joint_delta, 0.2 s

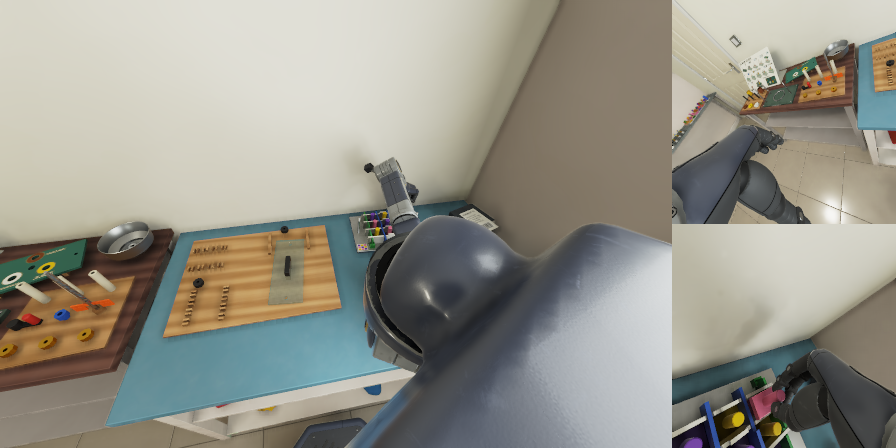R joints 72 55 -34 46 -6 -73 53, 331 -774 100, -6 -3 -100, -16 -99 4, 5, tips 16 33 125, 25 57 126, 6 50 123, -10 43 56, -22 42 51. L joints 93 77 -44 115 85 -101 14, 354 393 374, 0 0 -100, -100 0 0, 96, tips 15 12 123, 21 -106 124, 4 -106 125, -13 -107 122, -28 -104 102. Torso joints 577. Base. Head -52 44. Camera 83 -65 692, 44 -57 -70, -79 -62 0

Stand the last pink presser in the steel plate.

R498499500499499501502495t505512497i497489496m500500499r500500500l501499501 B500500500
